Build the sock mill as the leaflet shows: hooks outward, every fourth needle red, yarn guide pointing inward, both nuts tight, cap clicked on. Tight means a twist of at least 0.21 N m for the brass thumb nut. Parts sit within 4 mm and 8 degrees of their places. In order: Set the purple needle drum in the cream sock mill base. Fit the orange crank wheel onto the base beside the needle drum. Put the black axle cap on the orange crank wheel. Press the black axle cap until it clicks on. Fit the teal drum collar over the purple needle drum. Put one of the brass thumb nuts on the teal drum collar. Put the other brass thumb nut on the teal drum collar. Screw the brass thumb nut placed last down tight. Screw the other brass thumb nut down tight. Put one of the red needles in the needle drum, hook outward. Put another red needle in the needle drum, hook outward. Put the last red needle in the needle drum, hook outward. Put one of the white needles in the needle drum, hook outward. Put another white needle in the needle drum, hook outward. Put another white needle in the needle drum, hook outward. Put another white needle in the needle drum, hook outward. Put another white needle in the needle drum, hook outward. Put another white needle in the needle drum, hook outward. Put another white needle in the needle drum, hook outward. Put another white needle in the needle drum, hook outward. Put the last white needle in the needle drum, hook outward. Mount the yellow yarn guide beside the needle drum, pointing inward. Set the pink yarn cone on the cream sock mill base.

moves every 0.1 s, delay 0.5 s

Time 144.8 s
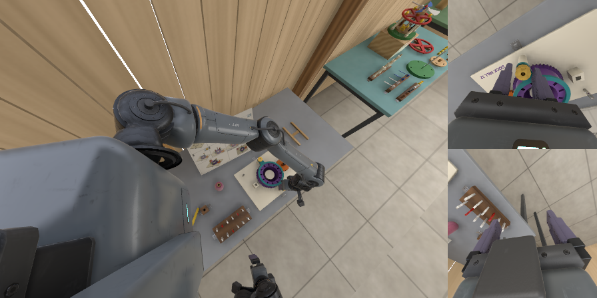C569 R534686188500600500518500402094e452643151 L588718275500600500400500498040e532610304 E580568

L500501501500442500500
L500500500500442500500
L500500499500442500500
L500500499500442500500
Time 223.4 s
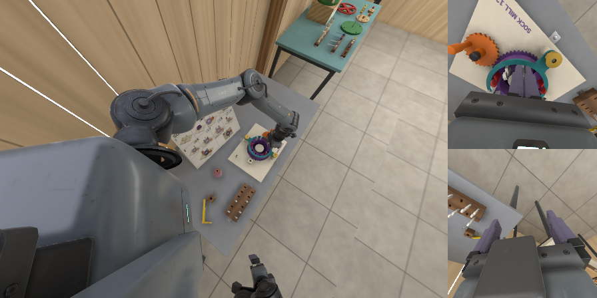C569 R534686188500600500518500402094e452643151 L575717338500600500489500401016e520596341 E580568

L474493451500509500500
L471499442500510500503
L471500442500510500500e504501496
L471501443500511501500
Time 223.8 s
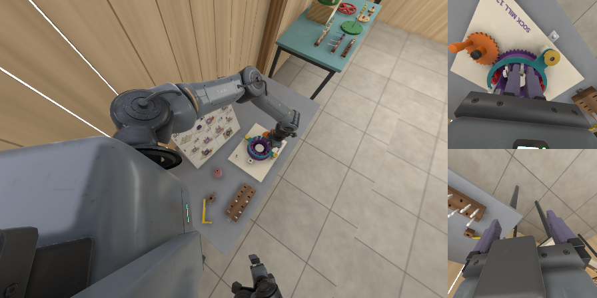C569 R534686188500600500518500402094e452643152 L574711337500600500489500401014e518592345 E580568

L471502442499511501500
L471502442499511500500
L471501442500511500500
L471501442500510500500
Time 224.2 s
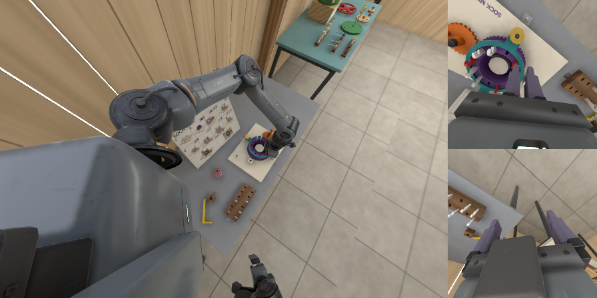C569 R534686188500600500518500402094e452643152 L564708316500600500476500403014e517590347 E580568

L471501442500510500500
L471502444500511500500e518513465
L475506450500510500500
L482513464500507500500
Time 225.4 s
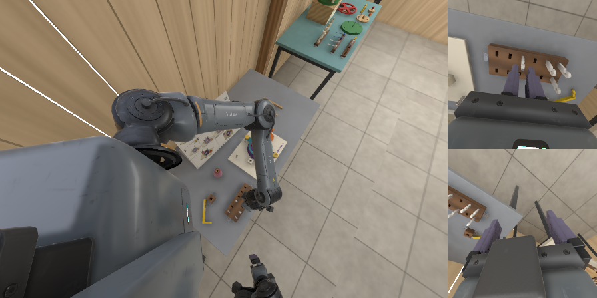C569 R534686188500600500518500402094e452643151 L534714256500600500441500420017e530605319 E580568

L500513499
L500508500
hold
L500500500
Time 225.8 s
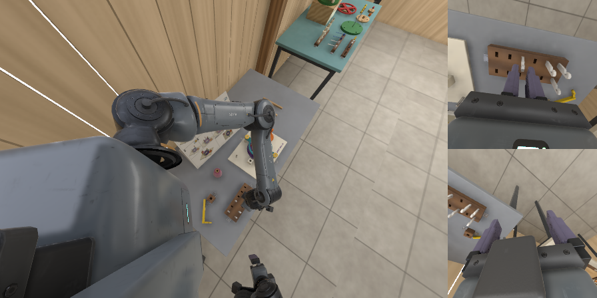C569 R534686188500600500518500402094e452643151 L534716256500600500440500420017e529606319 E580568

L500500500500500500483
hold
hold
hold
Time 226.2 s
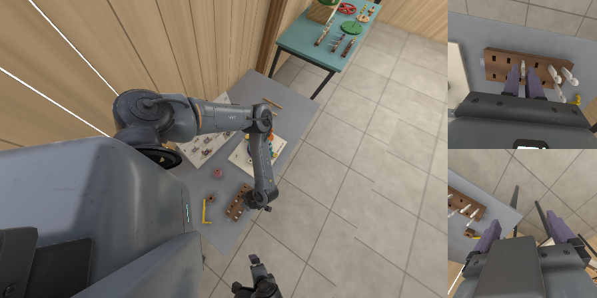C569 R534686188500600500518500402094e452643151 L534721256500600499439500420017e529608318 E580568

hold
hold
hold
hold
L500487500
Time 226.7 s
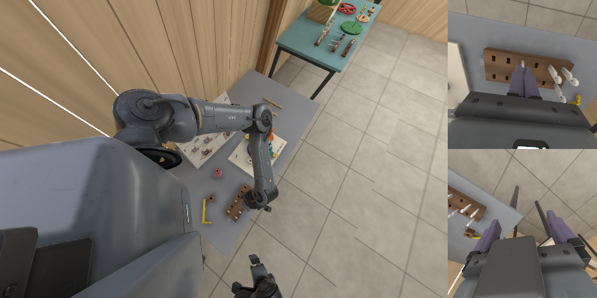C569 R534686188500600500518500402094e452643151 L534721256500600499439500420006e529608318 E580568

L500474502500498500500
L503470513500488500500
L505472525500476500500
L507479538500463500500
L508486547500454501500
L508490551500450501500e472490541
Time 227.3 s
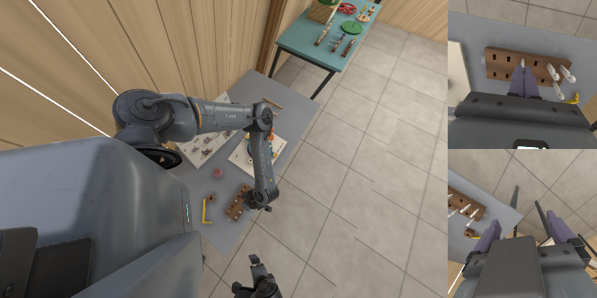C569 R534686188500600500518500402094e452643152 L534715257501600499440500420006e529606320 E580568

L508490551500450500500e472488538
L508490551500450500500e470489534
L508491551500450500500e470490530
L508490551500449500500e471489526
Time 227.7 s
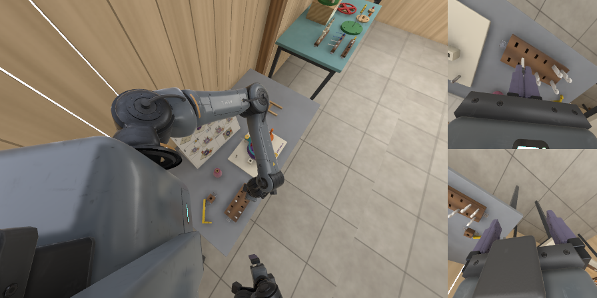C569 R534686188500600500518500402094e452643152 L537706272500600500489500401006e522601336 E580568

L509490551501449500500e472489523
L509490551500450500500e474489519
L508491550500450500500e476489517
L508490550500450500500
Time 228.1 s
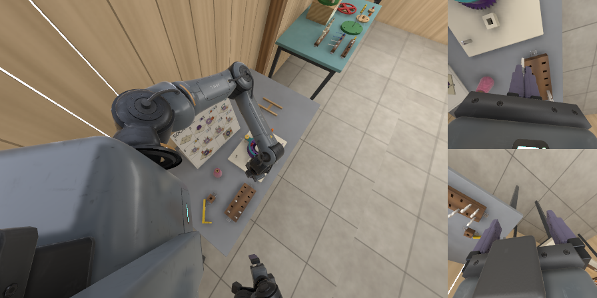C569 R534686188500600500518500402094e452643152 L540701295500600500562499421005e508596352 E580568

L509490550500451500500
L508491551501451500500
L508495549501452500500
L507507540500460500500
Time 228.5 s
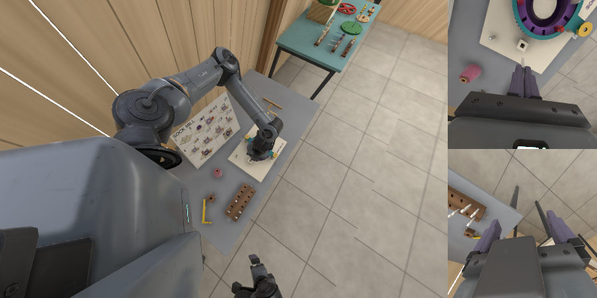C569 R534686188500600500518500402094e452643152 L544697318500600500599500488005e496590361 E580568

L505520529500470500500
L503526515500484500500
L501524506500494500500
L500515501
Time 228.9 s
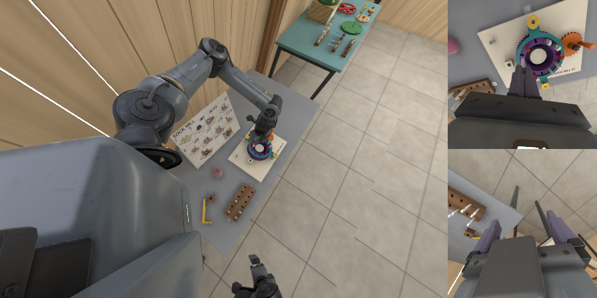C569 R534686188500600500518500402094e452643151 L547693340500600501580500560005e489588365 E580568

hold
hold
hold
L501504499e503499499
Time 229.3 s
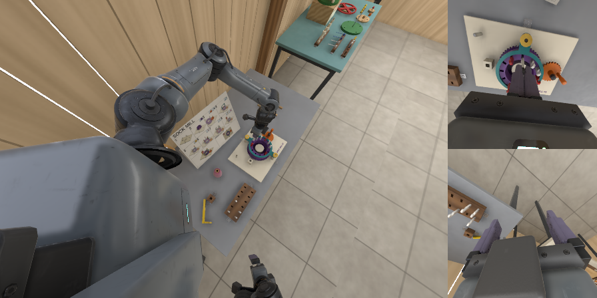C569 R534686188500600500518500402094e452643151 L549703349499600500559500580005e490592363 E580568

L501508498e503500498
L501509499501500499500
L500509500
L500513500
L500518500
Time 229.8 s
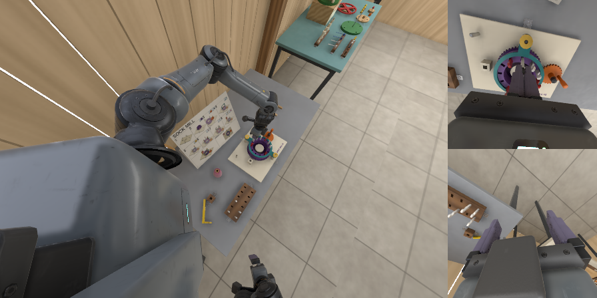C569 R534686188500600500518500402094e452643151 L549704349499600500559500580005e491593362 E580568

L500520500
L500517500
L500510500
hold
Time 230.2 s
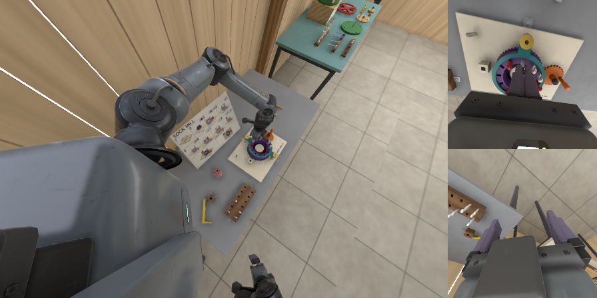C569 R534686188500600500518500402094e452643151 L549708348500600501559499580006e492595361 E580568

hold
hold
hold
hold
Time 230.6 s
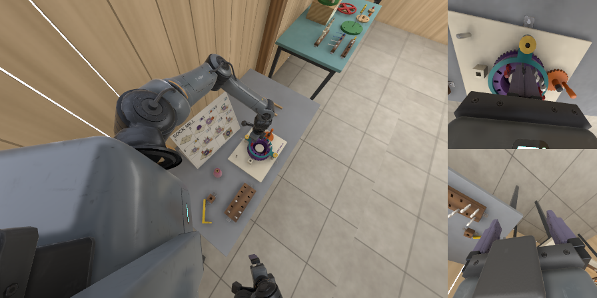C569 R534686188500600500518500402094e452643151 L549716348500600501559499580005e494599359 E580568

hold
hold
hold
hold
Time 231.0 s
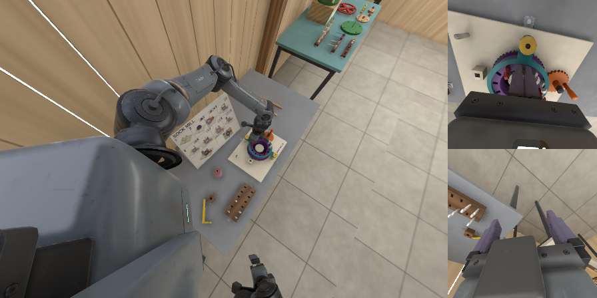C569 R534686188500600500518500402094e452643151 L549717348500600501559499580005e494599359 E580568

hold
L500500500500500500510
L500500500500500500509
hold
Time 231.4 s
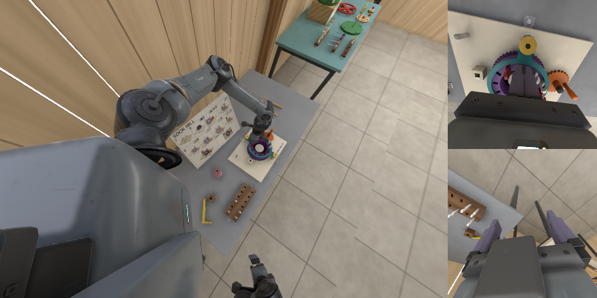C569 R534686188500600500518500402094e452643151 L549717348500600501559499580005e494599359 E580568

hold
hold
hold
L500496499
L499482497
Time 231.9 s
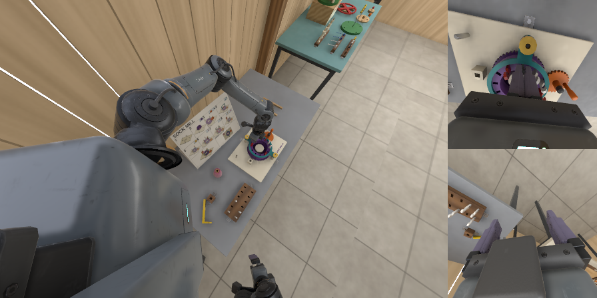C569 R534686188500600500518500402094e452643151 L549717348500600501559499580005e494599359 E580568

L496473488
L488482466
L481495445499500500503
L478501435e505507495
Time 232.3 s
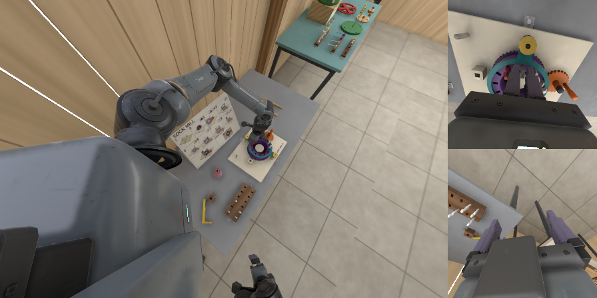C569 R534686188500600500518500402094e452643151 L549716348500600501559499580014e493598359 E580568

L479502436
L480502437
L478503436
L478503437
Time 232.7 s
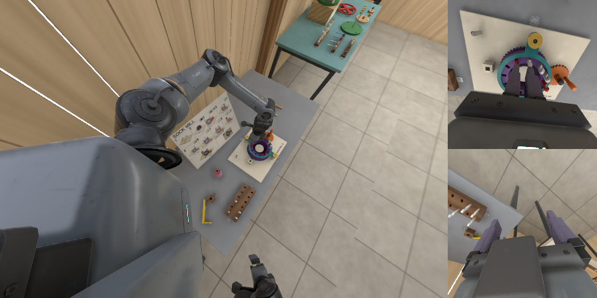C569 R534686188500600500518500402094e452643151 L545708338500600501559499580014e490596361 E580568

L479502437
L480502437e523523470
L479503437e525524464
L479503437
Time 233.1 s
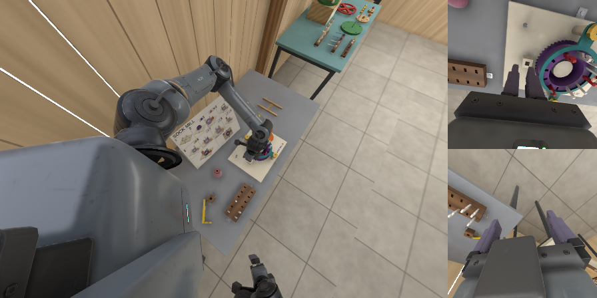C569 R534686188500600500518500402094e452643151 L536709309501600501559499580017e495603356 E580568

L480504442
L485509456
L491512472
L495508488
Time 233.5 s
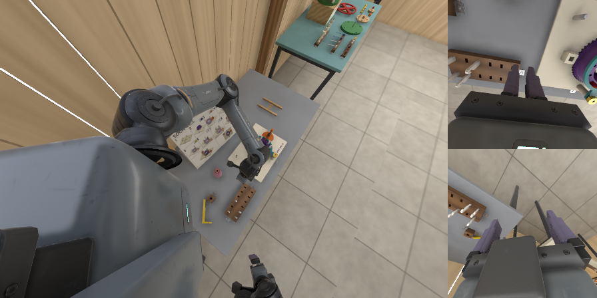C569 R534686188500600500518500402094e452643151 L527710281501600501559499580017e504613343 E580568

L499502497
hold
hold
L501507501499501500500
